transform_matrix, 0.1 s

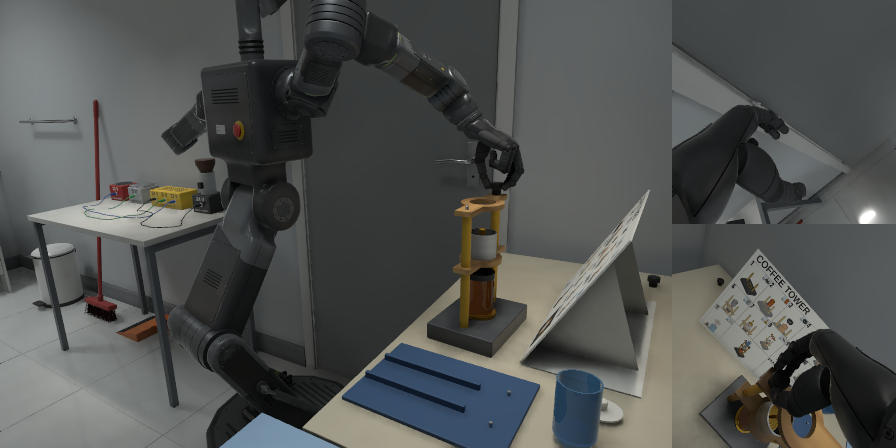R 199 -589 306, 1 0 -100, 48 -88 0, 20, tips 14 29 124, 24 64 126, 6 64 125, -10 41 57, -21 41 51. L 323 426 345, 0 0 -100, -100 -10 0, 70, tips 15 -4 124, 24 -89 126, 6 -90 126, -10 -40 66, -22 -39 59. Base. Camera -683 -1126 503, 61 75 -27, 76 -64 -5
right matrix: 0.879 0.477 0.006 0.199 0.477 -0.879 0.004 -0.589 0.007 -0.001 -1.000 0.306; gripper: 0.020; thumb: 0.014 0.029 0.124; index: 0.024 0.064 0.126; middle: 0.006 0.064 0.125; ring: -0.010 0.041 0.057; little: -0.021 0.041 0.051
left matrix: 0.100 -0.995 0.005 0.323 -0.995 -0.100 -0.001 0.426 0.001 -0.005 -1.000 0.345; gripper: 0.070; thumb: 0.015 -0.004 0.124; index: 0.024 -0.089 0.126; middle: 0.006 -0.090 0.126; ring: -0.010 -0.040 0.066; little: -0.022 -0.039 0.059
base: 0.000 0.000 0.000

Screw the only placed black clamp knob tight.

right matrix: 1.000 0.000 0.008 0.200 0.000 -1.000 0.001 -0.589 0.008 -0.001 -1.000 0.307; gripper: 0.005; thumb: 0.018 0.045 0.119; index: 0.023 0.055 0.123; middle: 0.006 0.056 0.121; ring: -0.010 0.042 0.057; little: -0.021 0.041 0.052
left matrix: 0.100 -0.995 0.004 0.323 -0.995 -0.100 -0.001 0.426 0.001 -0.003 -1.000 0.345; gripper: 0.071; ring: -0.010 -0.040 0.065; little: -0.021 -0.039 0.059
